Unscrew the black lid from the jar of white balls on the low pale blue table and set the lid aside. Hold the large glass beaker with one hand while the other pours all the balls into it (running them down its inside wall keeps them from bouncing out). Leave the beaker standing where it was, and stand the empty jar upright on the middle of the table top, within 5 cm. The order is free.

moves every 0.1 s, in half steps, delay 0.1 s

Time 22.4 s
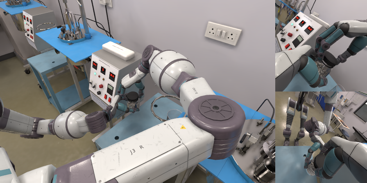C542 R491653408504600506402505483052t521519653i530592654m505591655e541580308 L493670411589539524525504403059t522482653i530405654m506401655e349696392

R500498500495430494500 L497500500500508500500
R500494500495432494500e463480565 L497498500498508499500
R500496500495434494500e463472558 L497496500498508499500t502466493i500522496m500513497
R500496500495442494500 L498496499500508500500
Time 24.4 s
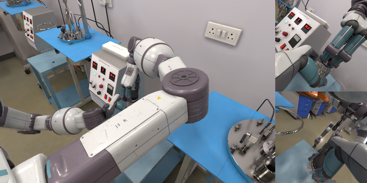C542 R491651409506600504446507416051t521519653i530591654m505590654e529575328 L493670411591539516515504401059t520482653i530405654m506401655e344693396

hold
hold
hold
hold
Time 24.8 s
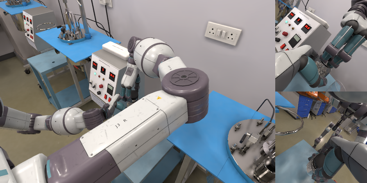C542 R491651409506600504446507416051t521519653i530591654m505590654e529575328 L493670411591539516515504401059t520482653i530405654m506401655e344693396

hold
hold
hold
hold
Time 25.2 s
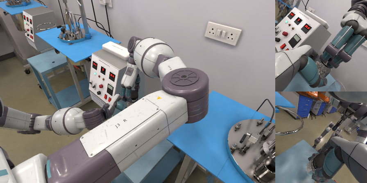C542 R491651409506600504446507416051t521519653i530591654m505590654e529575328 L493670411591539516515504401059t520482653i530405654m506401655e344693396

hold
hold
hold
hold
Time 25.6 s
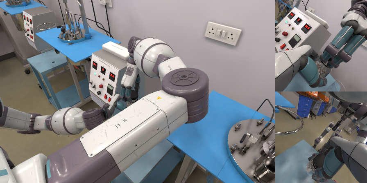C542 R491651409506600504446507416051t521519653i530591654m505590654e529575328 L493670411591539516515504401059t520482653i530405654m506401655e344693396

hold
hold
hold
hold
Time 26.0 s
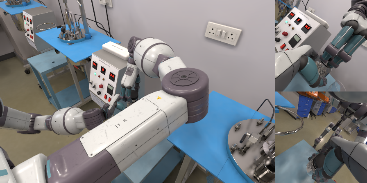C542 R491651409506600504446507416051t521519653i530591654m505590654e529575328 L493670411591539516515504401059t520482653i530405654m506401655e344693396

hold
hold
hold
hold
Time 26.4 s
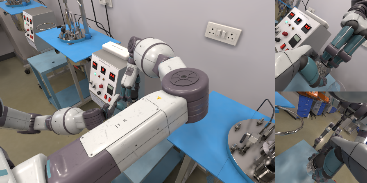C542 R491651409506600504446507416051t521519653i530591654m505590654e529575328 L493670411591539516515504401059t520482653i530405654m506401655e344693396

hold
hold
hold
hold
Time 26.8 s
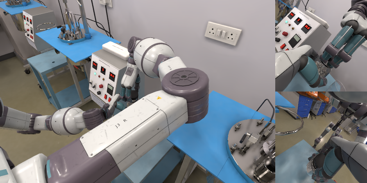C542 R491651409506600504446507416051t521519653i530591654m505590654e529575328 L493670411591539516515504401059t520482653i530405654m506401655e344693396

hold
R498496499
R498486499
R500472497500502500500 L500500497e500498503
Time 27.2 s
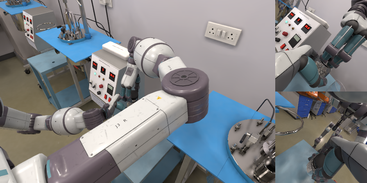C542 R491650409506600504446507416051t521519653i530591654m505590654e529575328 L493670411591539516515504401059t520482653i530405654m506401655e344693396

R498458496507516498500 L504506488e504500498
R496454492516532495500 L511518473502502501500e509506492
R498458486522548494500 L521540450502508507500e511512483
R499466482524558498500 L524552443500514510500e507510485
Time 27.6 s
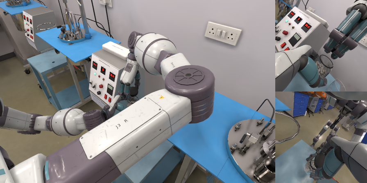C542 R491643408508599509438512422051t521519653i530591654m505590654e532571324 L494672409591539515515504401059t520482653i530405654m506401655e344693396

R501472483523564500500 L505530484495516509500e481486518
R501478483522564501500 L478496536492516504500e453462555
R498484483520564503500 L466478557493512502500e448456561
R496490479520566507500 L475484542494508501500e464468540
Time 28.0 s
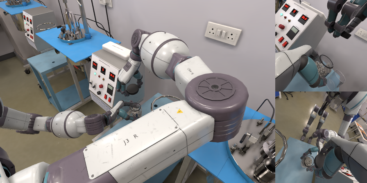C542 R491637406517597519413524457051t521519653i530591654m505590654e539566307 L495679405590544506505503400059t520482653i530405654m506401655e341691398

R500492474518566509500 L491488518e484484521
R503498470519566512500
R503504470517566513500e520490405
R502508468517566513500
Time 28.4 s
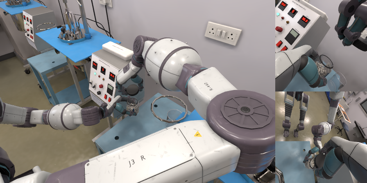C542 R491636401523595522403522504051t521519653i530591654m505590654e544564290 L492677410590544501501500400059t520482653i530405654m506401655e337687404

R501512466515564514500
R502522461515564517500e509494413 L497498500
R506530459514564518500e504488420
R506536456513564520500
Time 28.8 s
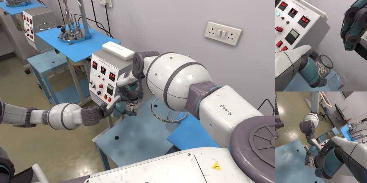C542 R492639395524595521413511549051t521519653i530591654m505590654e547561272 L492677410590544501501500400059t520482653i530405654m506401655e337687404

R504546452511562521500e509528423
R503556447510560523500e514568420
R507572445509558522500e515592425
R510582445507556520500 L501498498
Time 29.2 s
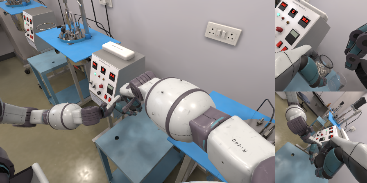C542 R493647386519596518442496581051t521519653i530591654m505590654e548565257 L492677411590544501501500400059t520482653i530405654m506401655e337687404

R509592446505550519500
R507602445502544517500
R506608449499538514500e497594452
R507614455497532513500e494582465
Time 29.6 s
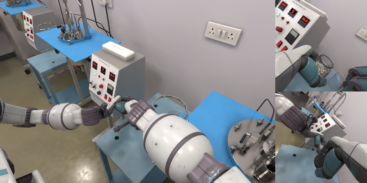C542 R494665375512598516475488596051t521519653i530591654m505590654e549586244 L492677410590544501502500400059t520482653i530405654m506401655e336687403

R508618460496526512500e493574477
R508618466493522510500
R506620472491516508500
R504620478490512507500e494558511
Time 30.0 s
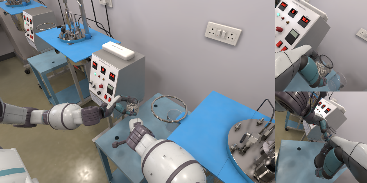C542 R496688367505599511496489599051t521519653i530591654m505590654e548601239 L492677411590544502502500400059t520482653i530405654m506401655e337687404

R502620484488510506500e496552525
R502614491488506506500
R501596496490504503500
R501570498494502501500
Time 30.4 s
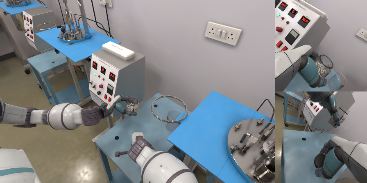C542 R496712363501600502503498600051t521519653i530591654m505590654e547612243 L492677411590544502502500400059t520482653i530405654m506401655e337687404

R500544497
R500528497
R500512500
R500510497500500500500t501525496i499484497m502491498
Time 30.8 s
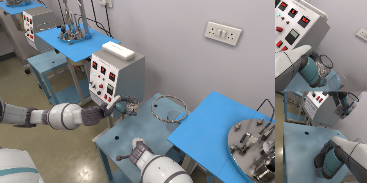C542 R496723363500600500504500600051t521519653i530591654m505590654e546618245 L492677411590544502502500400059t520482653i530405654m506401655e337687404

Rt500509499i500495499m501497499
R501508498t501500500i500501500m500501500
Rt500499500
Ri500501500m499501500
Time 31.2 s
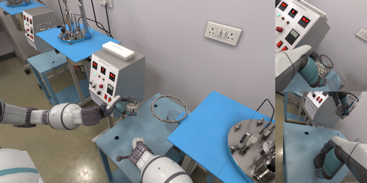C542 R496723363500600500504500600054t521517653i530592654m506591654e546618245 L492677411590544502502500400059t520482653i530405654m506401655e337687403

Ri500501500m500501500
Rt500498500i500504500m500504500
Rt500495500i500509500m500510500
Rt500492500i500513500m501515500
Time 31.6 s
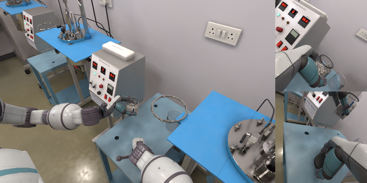C542 R496723363500600500504500600056t521516653i530593654m505592654e546618245 L492677411590544502502500400059t520482653i530405654m506401655e337687403

Ri500513500m501514500
Rt500493500i500510500m501511500
hold
Rt501496500i500503501m500503501
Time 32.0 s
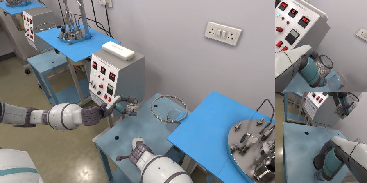C542 R496723363500600500504500600075t521511653i530607654m506607654e546618245 L492677410590544502502500400059t520482653i530405654m506401655e337687404

Rt500501500i500497501m500498501
R500506497t500505501m500500501
Rt500513500i500492500m500497500
Rt501522499i500487500m500494500
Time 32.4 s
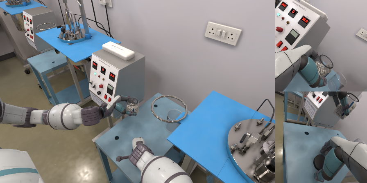C542 R496723363500600501504499600079t521509653i530607655m506608654e546619245 L492677410590544502502500400059t520482653i530405654m506401655e337687404

Rt502530496i500482498m500491499
Rt501520497m500492499
Rt501510499i500489499m500493500
Rt500502500i500494500m500497500
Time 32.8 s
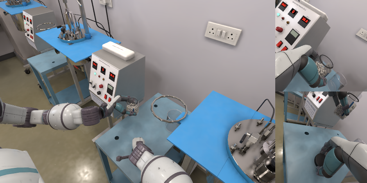C542 R496723363500600500504500600054t522526652i530599654m506601654e546619245 L492677410590544502502500400059t520482653i530405654m506401655e337687404

Rt500495501i500499501m500500501
Rt500494500m500501500
hold
Rt500498500
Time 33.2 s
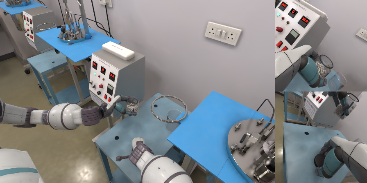C542 R496723363500600501504499600057t522522653i530599655m506601654e546618245 L492677410590544502502500400059t520482653i530405654m506401655e337687403

Rt500493500i500504499m500502500
Ri500504500
hold
hold
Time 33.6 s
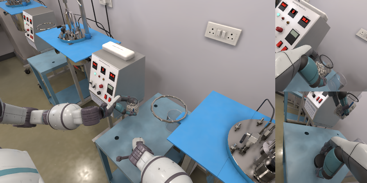C542 R496723363500600501504499600062t522519653i530600654m506602654e546619245 L492677410590544502502500400059t520482653i530405654m506401655e337687403

R501484498t500497501i500503500m500502500e505482504
R503460500500502500500t500490502i500509501m500508501
R508434503511508509500t500484502i500519501m500518501
R516426502523516520500t500481500i500521500m500522500
